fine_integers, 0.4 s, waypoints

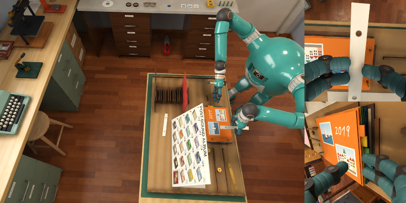R 511 34 882, 37 67 -64, -34 -54 -77, 19, tips 0 -19 145, 12 18 146, -12 18 147. L 574 258 957, -7 3 -100, 50 87 0, 14, tips 0 17 131, 12 -14 130, -12 -14 129. Base. Camera 1189 388 2002, -21 -43 -88, -89 45 0
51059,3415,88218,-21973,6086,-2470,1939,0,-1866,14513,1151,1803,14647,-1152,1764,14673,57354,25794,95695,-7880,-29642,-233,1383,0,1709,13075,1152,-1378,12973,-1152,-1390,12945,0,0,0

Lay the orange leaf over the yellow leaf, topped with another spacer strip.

49514,662,90474,-20386,5655,-2834,1991,0,-1842,14508,1152,1790,14652,-1152,1708,14680,57355,25747,95710,-7881,-29640,-247,0,0,1303,12866,1151,-1097,12844,-1152,-1236,12937,23,6,-1
